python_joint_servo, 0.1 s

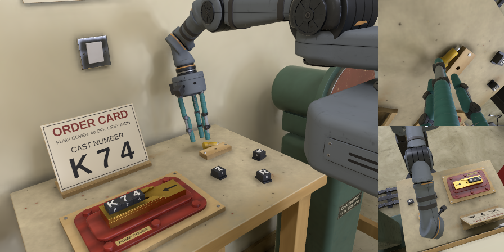R joints -10 14 83 38 -27 89 -17, 642 -9 910, -27 0 -96, -21 -98 6, 39. Torso joints 905. Base. Camera -86 520 1318, 77 -51 -38, -58 -82 -6
arm.servo_j([-0.171, 0.238, 1.442, 0.669, -0.478, 1.548, -0.290])
arm.gripper.move(0.039)
torso.move(0.905)
base.move(0.000, 0.000, 0.000)

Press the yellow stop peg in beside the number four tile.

arm.servo_j([-0.169, 0.236, 1.443, 0.667, -0.479, 1.549, -0.289])
